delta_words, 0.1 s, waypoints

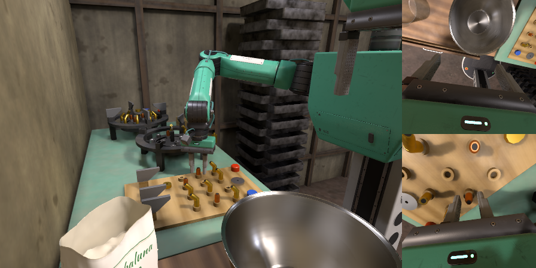R -11 379 729, 0 100 0, -97 0 22, 33. L 228 43 282, 0 100 0, -40 0 92, 110. Base. Camera 420, 0 32 95, 100 0 0

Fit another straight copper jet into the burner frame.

R right 0 tipaway 0 close 33 L right 0 B500500500
